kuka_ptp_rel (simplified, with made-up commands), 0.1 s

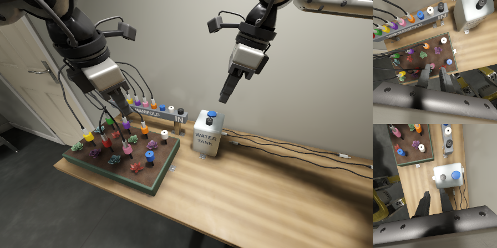R joints 122 37 -100 97 -61 83 -14, 439 -102 274, 7 23 -97, 96 -28 1, 24. L joints 122 48 -94 118 -75 90 21, 396 155 266, 26 -5 -96, -73 -66 -17, 24. Torso joints 414. Base. Head 0 40. Camera 125 0 437, 77 0 -64, 0 -100 0

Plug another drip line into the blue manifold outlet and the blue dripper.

R: PTP_REL {A1 0.78, A2 1.21, A3 -0.07, A4 1.49, A5 0.20, A6 1.75, A7 0.13}
L: PTP_REL {A1 -0.50, A2 -0.38, A3 0.45, A4 -1.66, A5 1.57, A6 1.41, A7 -4.67}
